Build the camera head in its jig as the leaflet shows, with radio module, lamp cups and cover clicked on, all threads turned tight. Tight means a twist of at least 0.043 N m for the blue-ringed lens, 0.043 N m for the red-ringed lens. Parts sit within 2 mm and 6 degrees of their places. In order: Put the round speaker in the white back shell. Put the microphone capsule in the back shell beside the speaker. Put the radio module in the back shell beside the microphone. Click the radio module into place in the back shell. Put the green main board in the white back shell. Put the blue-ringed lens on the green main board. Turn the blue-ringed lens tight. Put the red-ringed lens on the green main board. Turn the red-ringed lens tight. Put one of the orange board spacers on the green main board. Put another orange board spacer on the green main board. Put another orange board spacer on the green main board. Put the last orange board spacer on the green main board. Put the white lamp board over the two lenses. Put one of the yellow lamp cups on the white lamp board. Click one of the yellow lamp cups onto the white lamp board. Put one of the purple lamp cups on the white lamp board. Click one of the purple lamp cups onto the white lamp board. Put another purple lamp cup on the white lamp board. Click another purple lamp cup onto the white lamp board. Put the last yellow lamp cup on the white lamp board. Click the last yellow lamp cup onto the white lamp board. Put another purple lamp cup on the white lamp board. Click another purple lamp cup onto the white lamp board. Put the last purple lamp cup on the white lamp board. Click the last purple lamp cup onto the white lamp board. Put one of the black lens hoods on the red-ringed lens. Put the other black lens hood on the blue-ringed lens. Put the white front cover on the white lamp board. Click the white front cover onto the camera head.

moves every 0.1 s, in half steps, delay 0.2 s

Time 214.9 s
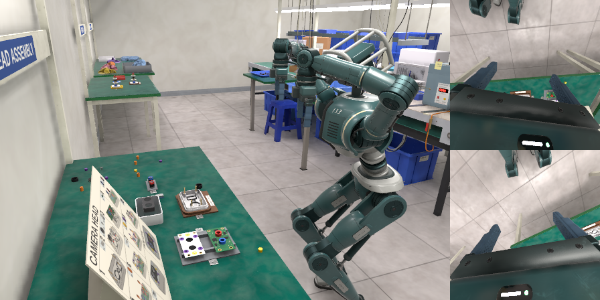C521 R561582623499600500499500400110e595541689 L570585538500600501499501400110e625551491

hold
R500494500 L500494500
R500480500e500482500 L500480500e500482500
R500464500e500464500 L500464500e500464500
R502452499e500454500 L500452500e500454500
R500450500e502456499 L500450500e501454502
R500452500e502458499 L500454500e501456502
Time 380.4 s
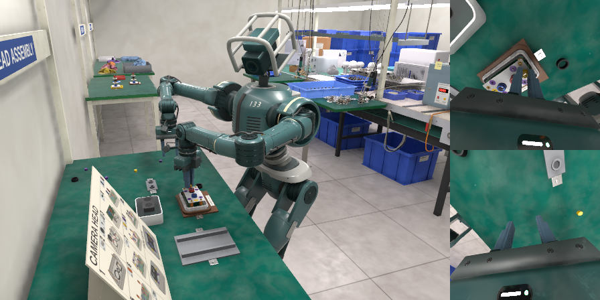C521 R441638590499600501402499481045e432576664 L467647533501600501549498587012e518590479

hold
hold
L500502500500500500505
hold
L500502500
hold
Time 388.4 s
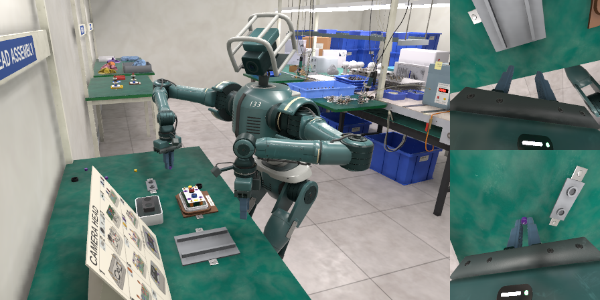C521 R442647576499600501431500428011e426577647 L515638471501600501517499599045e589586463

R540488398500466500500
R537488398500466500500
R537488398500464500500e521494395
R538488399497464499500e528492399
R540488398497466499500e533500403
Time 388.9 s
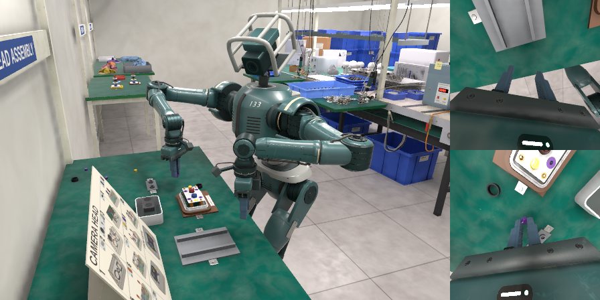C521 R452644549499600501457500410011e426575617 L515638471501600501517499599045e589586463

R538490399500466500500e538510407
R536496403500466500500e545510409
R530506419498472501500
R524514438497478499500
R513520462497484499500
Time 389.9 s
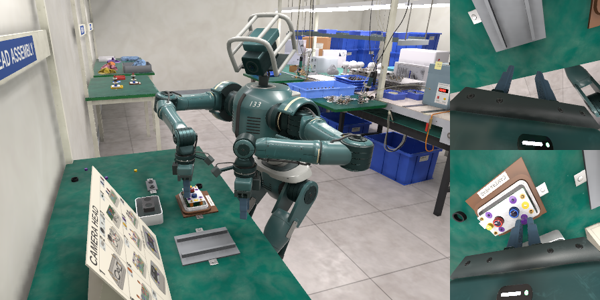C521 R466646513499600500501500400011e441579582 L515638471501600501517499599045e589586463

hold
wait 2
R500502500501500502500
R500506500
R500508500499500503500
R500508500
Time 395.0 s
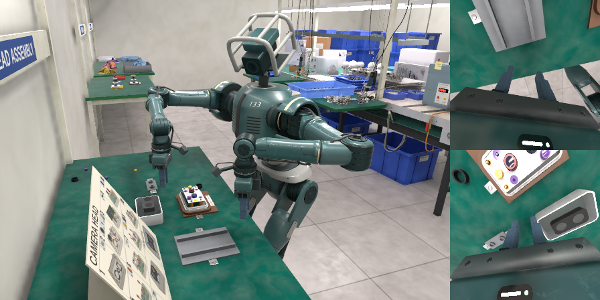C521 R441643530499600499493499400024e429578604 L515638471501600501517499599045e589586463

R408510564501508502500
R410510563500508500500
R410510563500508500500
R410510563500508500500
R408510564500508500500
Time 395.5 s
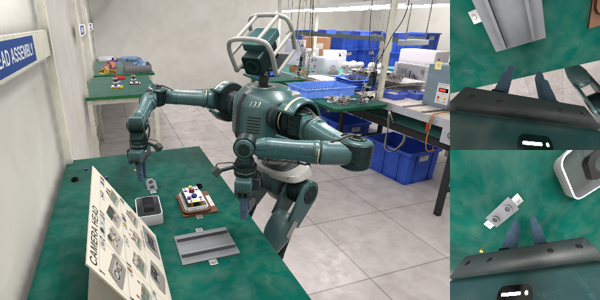C521 R417645547499600500485500401024e425579621 L515638471501600501517499599045e589586463

R408510564501508502500
R410510563501508502500
R409512561500508500500e501504519
R412514559500508500500
R423520554501508502500
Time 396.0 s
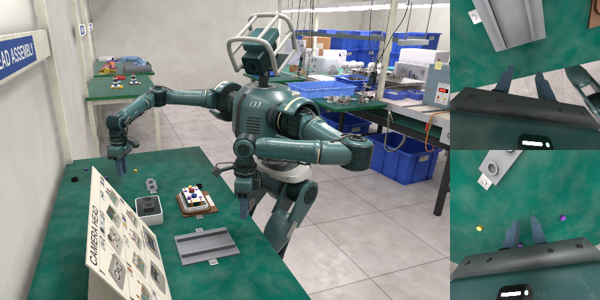C521 R393648564499600500478500402024e424582632 L515638471501600501517499599045e589586463

R438528544501506502500
R460528527501504502500
R482524512
R493514504500502500500
hold
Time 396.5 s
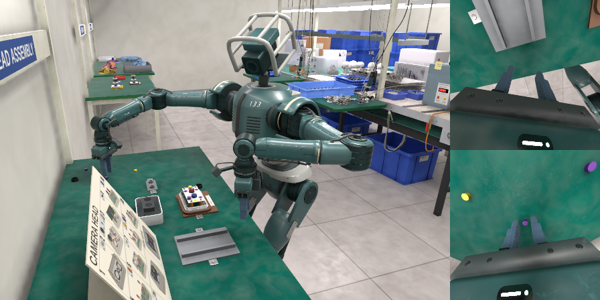C521 R375653577499600501472500404024e424586632 L515638471501600501517499599045e589586463

hold
hold
hold
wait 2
R500508500
R502514499
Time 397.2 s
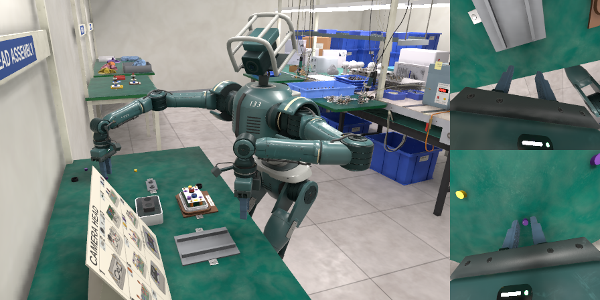C521 R374655577499600501472500404024e424587632 L515638471501600501517499599045e589586463

R502516499
R500512500
R500510500
R500508500
hold
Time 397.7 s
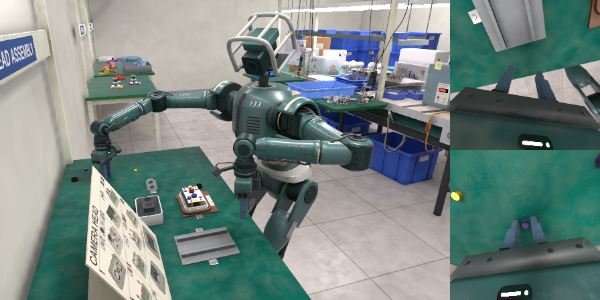C521 R374658577499600501472500404024e424588632 L515638471501600501517499599045e589586463

hold
R500500500500500500486
hold
hold
hold
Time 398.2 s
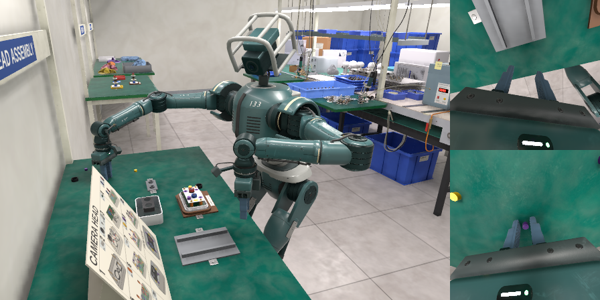C521 R374659577499600501472500404017e424588631 L515638471501600501517499599045e589586463

R500498500
R503486498500498500500
R510474493500494500500
R531468482500490500500
R554470469500486500500
R575474457500480500500
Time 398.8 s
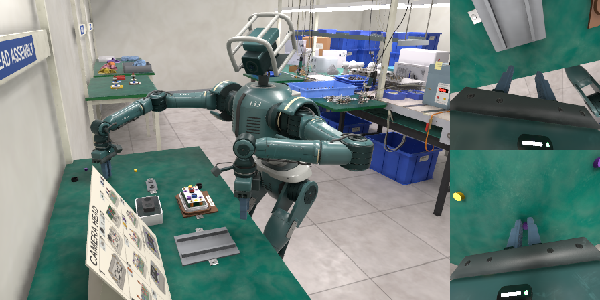C521 R375656577499600501474500404012e424587632 L515638471501600501517499599045e589586463

R589480450500478500500
R596484445500478500500
R596488445500478500500e500482483
R595488444499476498500
R596488445501476497500
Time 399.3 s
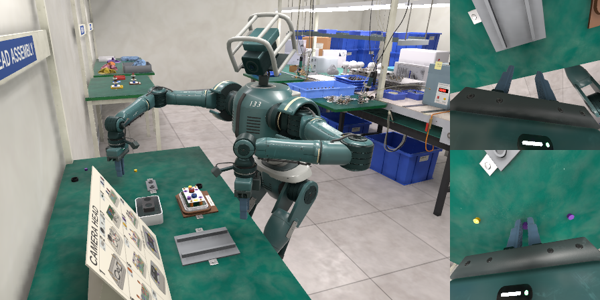C521 R395650566498600501490500400012e424583634 L515638471501600501517499599045e589586463

R596488445502478499500
R596488445500478500500
R595490444499476498500
R593488445499476498500
R594490446500478500500
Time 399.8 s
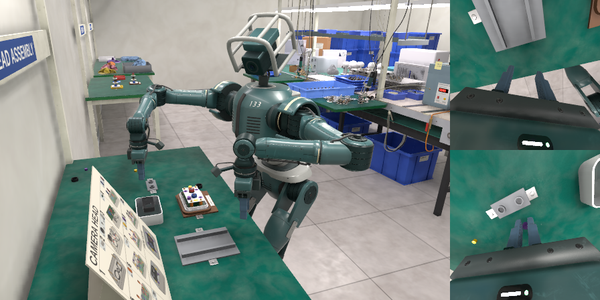C521 R417647552498600501509501400012e424580624 L515638471501600501517499599045e589586463

R596488445500478500500e516484434
R596488445500478500500
R594488446500476500500
R594488446501476497500
R595488444501478497500
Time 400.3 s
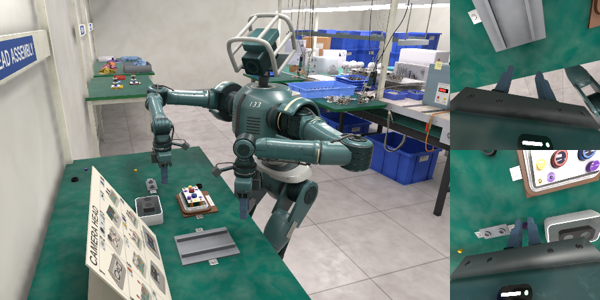C521 R445644536498600500532501405012e428577608 L515638471501600501517499599045e589587463

R593492445500478500500
R590496447498478501500
R576506456499480498500
R560514467499486498500
R536520478500490500500
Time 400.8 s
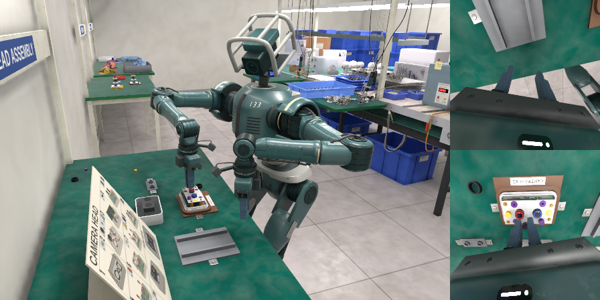C521 R470642522498600500551501414012e437577588 L515638471501600501517499599045e589586463

R518522490500494500500
R505514497
R500506500
hold
hold
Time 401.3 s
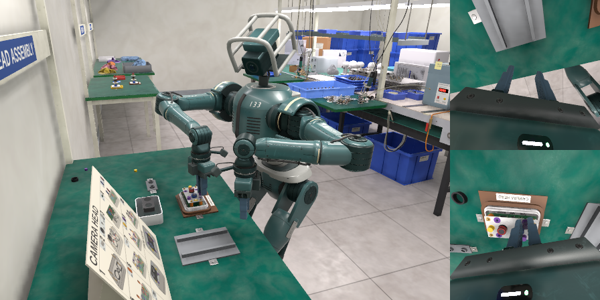C521 R479646517499600500558501419012e442580581 L515638471501600501517499599045e589587463

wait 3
R498502501498500501500
R498506501
R498508501498500501500
R500508500
R500508500
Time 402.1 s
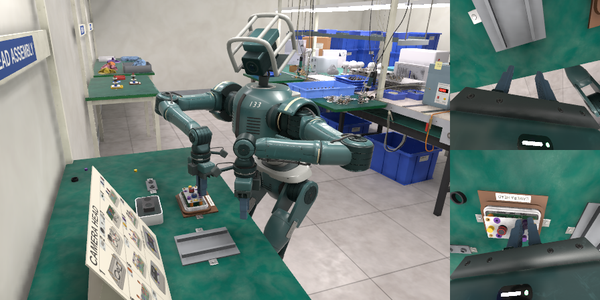C521 R479647517498600499558500419012e442580581 L515638471501600501517499599045e589587463

R502508499
hold
hold
R500502500
R500502500500500500505
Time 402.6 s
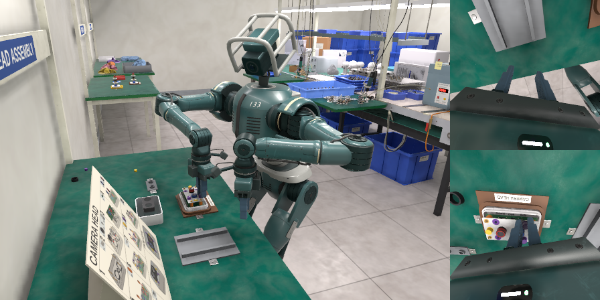C521 R479648517498600499558500419012e442580581 L515638471501600501517499599045e589586463

hold
hold
hold
R500496500
R500486500
R500478500
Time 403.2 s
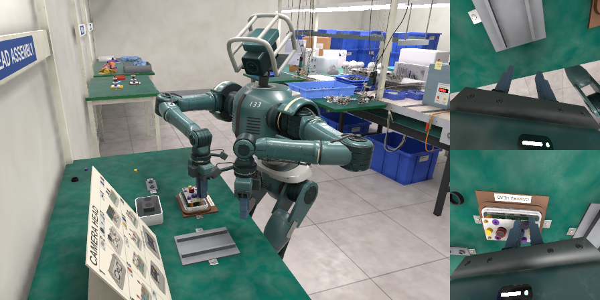C521 R478648517498600499558500419017e442581581 L515638471501600501517499599045e589587463

R500484500
R500494500502500499500
hold
hold
hold
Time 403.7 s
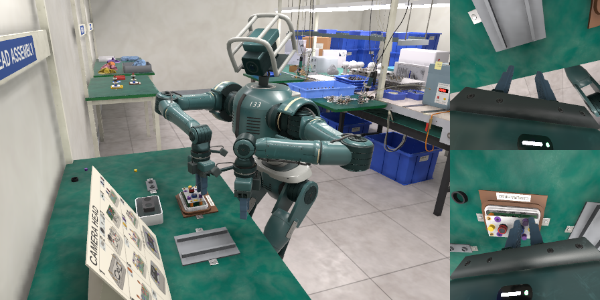C521 R479645517499600500558500419017e442579581 L515638471501600501517499599045e589587463

R500500500500500500483
hold
hold
hold
R500504500
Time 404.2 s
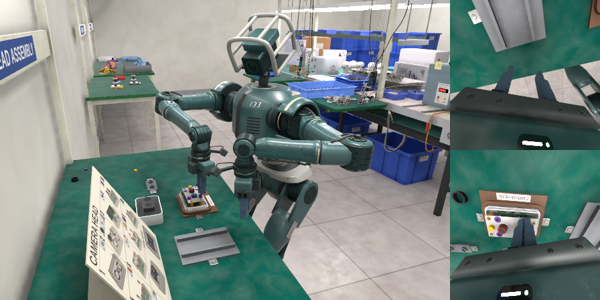C521 R479645517499600500558500419000e442579581 L515638471501600501517499599045e589586463

R500510500
R500516500
R500520500
R500524500
R498528501
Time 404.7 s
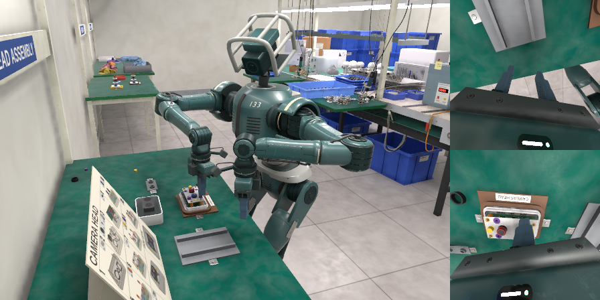C521 R479647517499600499558500419000e442580581 L515638471501600501517499599045e589586463

R498532501
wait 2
R498514501
R498498501
R496486505502504499500
R489474509500510500524
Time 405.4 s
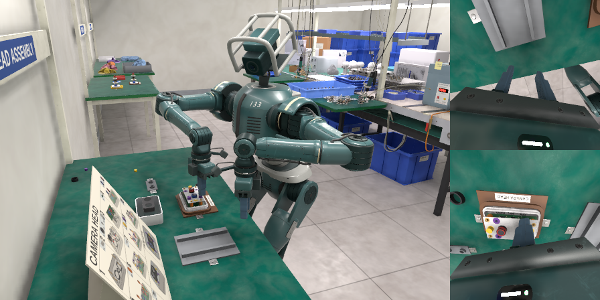C521 R479647517498600499558500419000e442580581 L516638471501600501517499599045e589587463

R473472525500520500500
R457480543500530500500e467476551
R440492562499540498500
R428500572500546500500
R422508577500548500500
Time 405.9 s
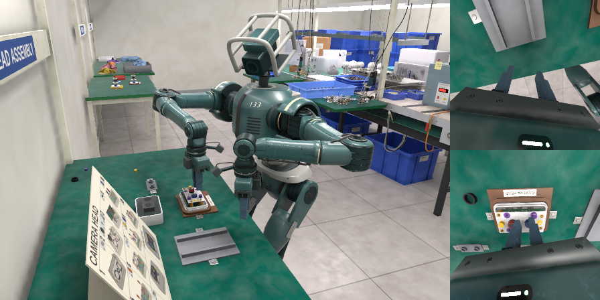C521 R475642521498600500549501413016e438576587 L515638471501600501517499599045e589586463

R422510577500548500500
R423510579502550499500
R423510579503550501500
R422510577501548502500
R422510577500548500500e490498593
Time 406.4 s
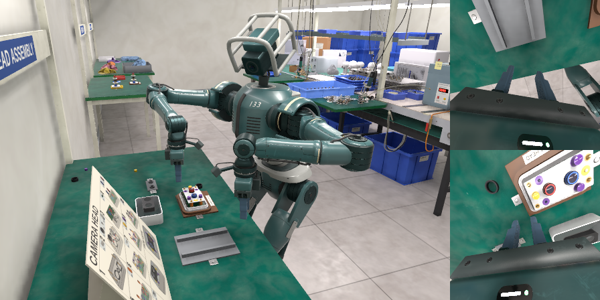C521 R453643542499600499504499400024e427576611 L515638471501600501517499599045e589586463

R422510577500548500500
R422510577500548500500
R423510579503548501500
R423512579503550501500
R422510577500550500500
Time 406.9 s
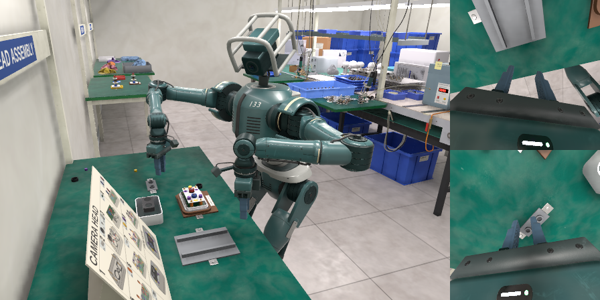C521 R433646562499600499461499408024e424577636 L515638471501600501517499599045e589586463

R422510577500548500500
R423512576501548502500e516504557
R427516574501548502500
R435520565500542500500
R446526553500536500500
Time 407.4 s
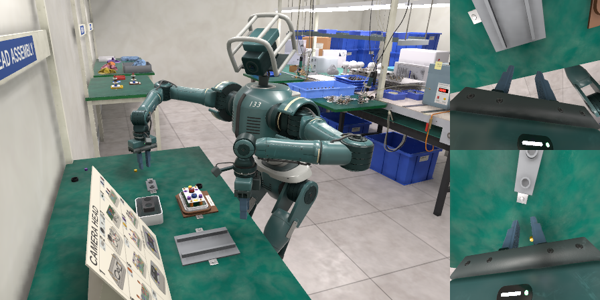C521 R412649583499600500424500435024e428580655 L515638471501600501517499599045e589586463

R465528533501526502500
R482524517501516502500
R494514506
R498506501500502500500
hold
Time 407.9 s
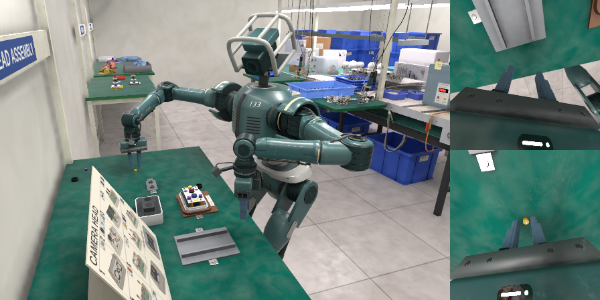C521 R400655595499600501409499459024e430583661 L515638471501600501517499599045e589586463

hold
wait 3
R502504499
R501510497
R499512498
R500510500
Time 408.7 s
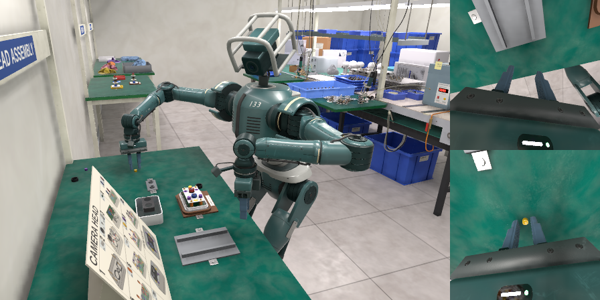C521 R400656595499600501408499460024e430583661 L515638471501600501517499599045e589586463

R501506502
hold
hold
R500500500500500500486
hold
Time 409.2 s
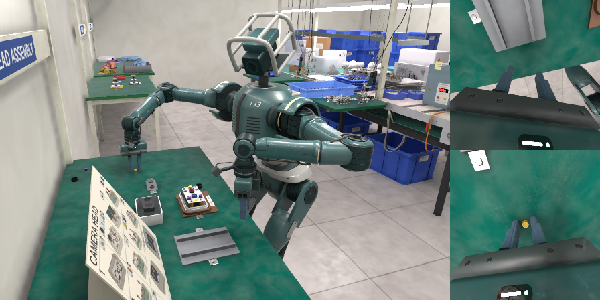C521 R400658595499600501408499460024e430584661 L515638471501600501517499599045e589586463

hold
hold
R501494497
R504480495500500500497
R517470482
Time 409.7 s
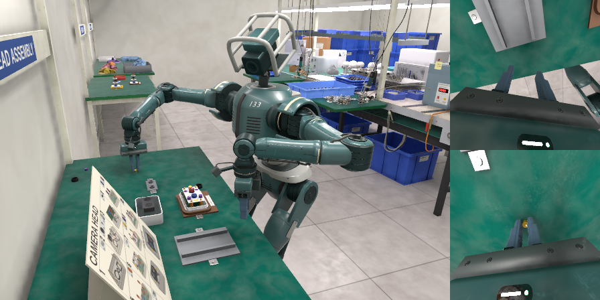C521 R400658595499600501408499460012e430584661 L515638471501600501517499599045e589586463

R534468460500502500500
R552472441500504500500
R565478425e484482451
R572482418500502500500e482480437
R573486415500502500500e483484432
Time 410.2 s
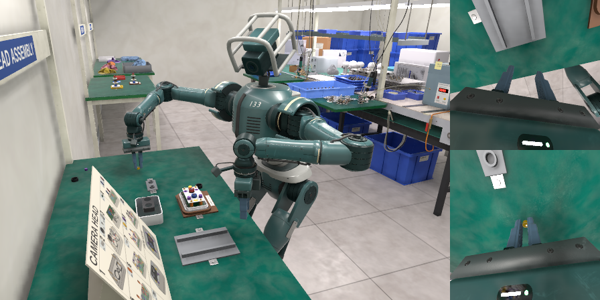C521 R407651587499600501408499461012e429582657 L515638471501600501517499599045e589586463

R573488415500504500500e485488421
R573490415e489488419
R574488416500502500500
R574490416499502498500
R573488415499504498500
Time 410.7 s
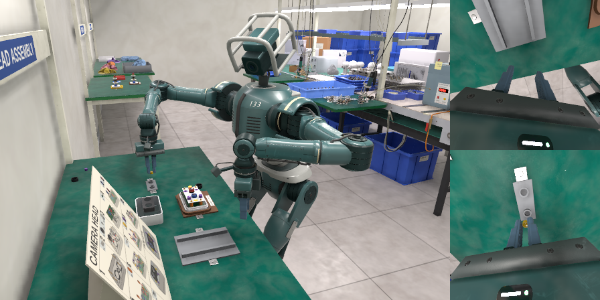C521 R424648567498600501407499463012e425577638 L515638471501600501517499599045e589586463

R573488415
R574488416500502500500
R572488418498504501500e524488407
R573488415
R573488415500502500500
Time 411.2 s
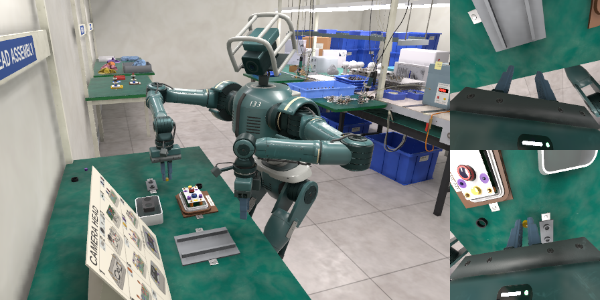C521 R445644543499600501406499466012e426576613 L515638471501600501517499599045e589586463

R573490415500502500500
R572492418499504498500
R567498424
R556508436498502501500
R539516454
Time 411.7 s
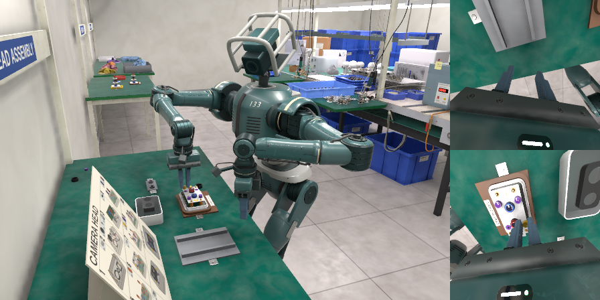C521 R465642520499600501405499469012e437575588 L515638471501600501517499599045e589586463

R520522477
R506520491
hold
hold
hold
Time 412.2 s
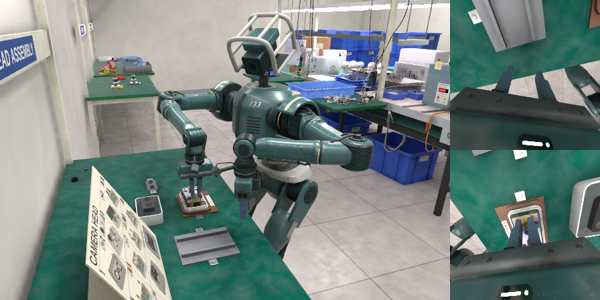C521 R474645510498600500405498470012e445578578 L515638471501600501517499599045e589586463

R500500500
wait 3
R500502500502502496500
R500506500
R500508500503500498500
R500508500
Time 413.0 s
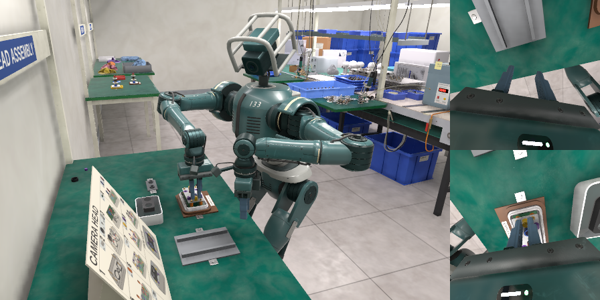C521 R474646510500600501405500470012e445579578 L515638471501600501517499599045e589586463

R500506500500500500500
hold
hold
R500504500
R500502500500500500505
hold
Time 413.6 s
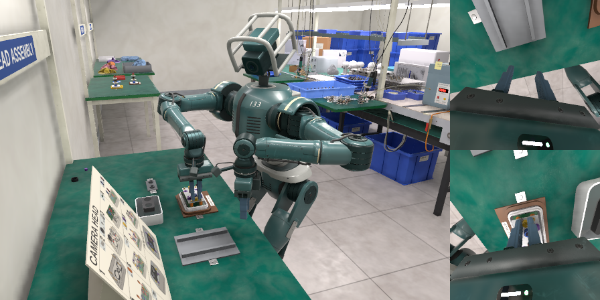C521 R474647510500600501405500470012e445579577 L515638471501600501517499599045e589586463

hold
hold
R500498500
R500492500
R498486501
R497488499498500501500
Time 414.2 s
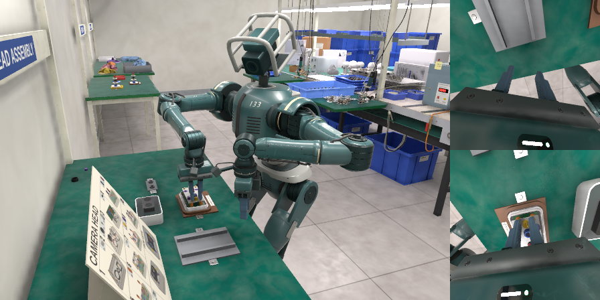C521 R474647510500600501405500470017e445580577 L515638471501600501517499599045e589586463

R497496499497500502500
R500500500
hold
hold
R500500500500500500483
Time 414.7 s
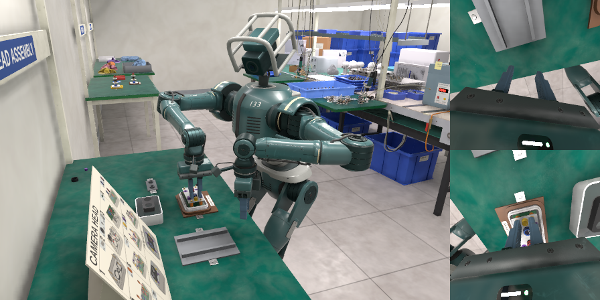C521 R474645510499600500405499470017e445578578 L515638471501600501517499599045e589586463

hold
hold
hold
R500502500
R500508500
R500514500
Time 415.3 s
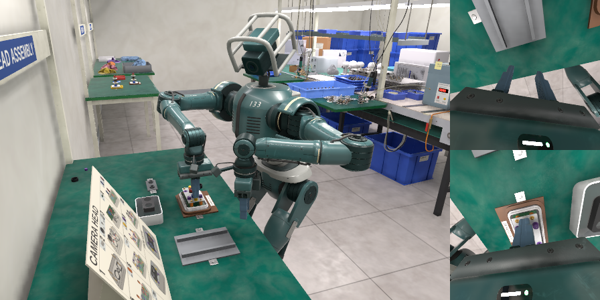C521 R474645510499600500405499470000e445578578 L515638471501600501517499599045e589586463

R502518499
R502520499
R500528500
R500532500
hold
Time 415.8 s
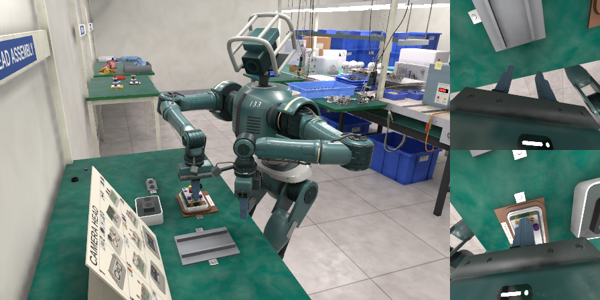C521 R474647510499600500405499470000e445579578 L516638471501600501517499599045e589586463

hold
R500516500
R500500500
R499490503500494500500
R496482505500484500540
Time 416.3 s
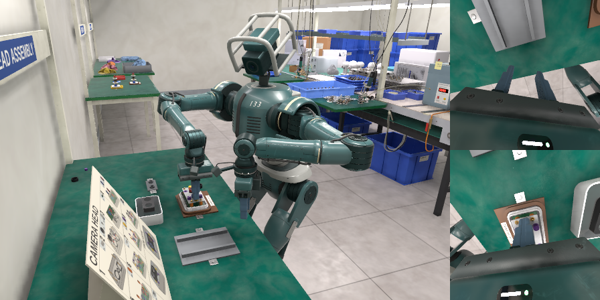C521 R474647510499600500405499470000e445579577 L516639471501600501517499599045e589586463

R490476517500464500540
R483476528500448500540
R477478537500438500538
R475480538500434500500
R477486534500440500500e475488538
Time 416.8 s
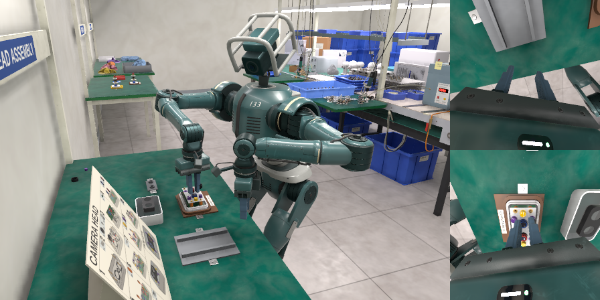C521 R471642514498600500417499444020e442577581 L515638471501600501517499599045e589586463

R481490529500452500500
R488492522502466499500
R492494513502478499500
R496498505500490500500
hold
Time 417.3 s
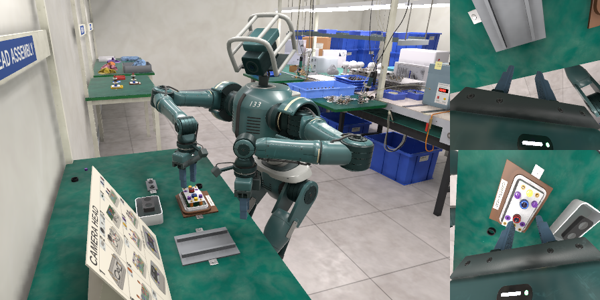C521 R467639522499600500448499415045e437575589 L515638471501600501517499599045e589586463

hold
B500500501
B499499507
B497497519
B494495534
B492492547
